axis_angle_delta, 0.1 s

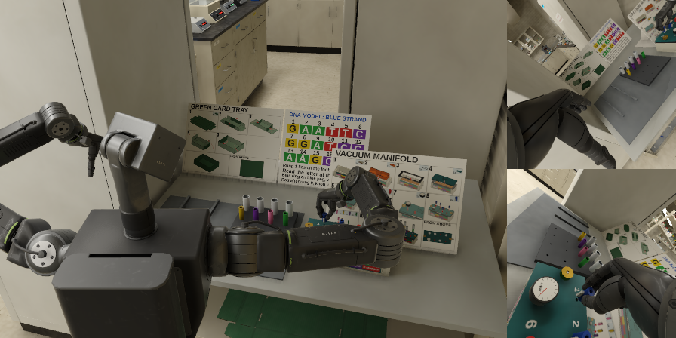R 490 -427 929, 6 6 -100, 68 73 8, 6, tips 12 30 104, 21 48 106, 5 50 105, -8 33 53, -17 31 49. L 399 206 1174, 0 0 -100, -91 42 0, 81, tips 13 10 103, 18 -89 104, 3 -90 105, -11 -90 102, -24 -88 86. Base. Camera -674 -291 1780, 86 6 -50, 5 -100 -4

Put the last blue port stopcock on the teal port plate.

right position: 0.0 0.0 -0.6; rotation: 0.77 -0.45 0.45 1.1; gripper: 0.0; thumb: 0.1 1.1 -0.3; index: -0.1 -0.6 -0.2; middle: 0.0 -0.5 -0.2; ring: 0.0 0.0 0.0; little: 0.0 0.1 0.0
left position: 0.0 0.0 0.0
base: 0.0 0.0 0.0
